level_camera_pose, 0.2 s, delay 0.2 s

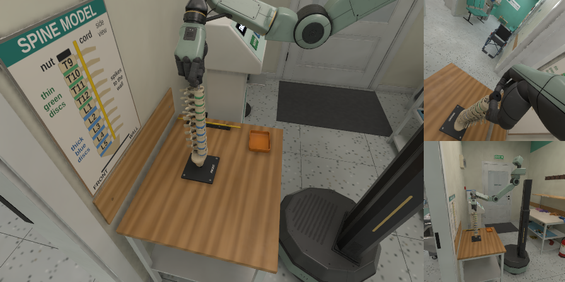R -49 388 652, 0 100 0, -24 0 -97, 10, tips 23 36 128, 23 77 130, 8 54 76, -14 52 68. Base. Camera 825, -1 71 71, 100 1 0
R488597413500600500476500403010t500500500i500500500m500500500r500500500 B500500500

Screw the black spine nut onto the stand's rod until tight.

R488600414500600500476500403000t500504499i500497499m500499501
